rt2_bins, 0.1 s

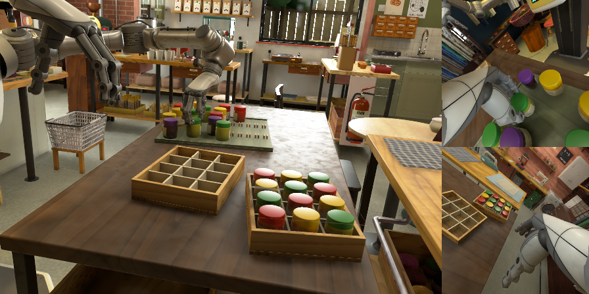R 616 -292 253, 0 0 -100, 100 0 0, 104, tips 9 -10 133, 25 112 135, 6 113 135, -11 113 131. L 640 322 67, 0 0 -100, 31 95 0, 40, tips 14 -21 134, 26 -78 136, 7 -77 135, -11 -43 71. Base. Camera 938 -800 365, -17 93 -32, 98 20 6

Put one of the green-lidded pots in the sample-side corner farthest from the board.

0 128 128 128 128 128 128 0 128 128 128 128 128 128 128 128 128 128 128 128 128 128 128 128 128 128 158 128 128 128 128 126 128 128 129 128 128 128 128 128 128 128
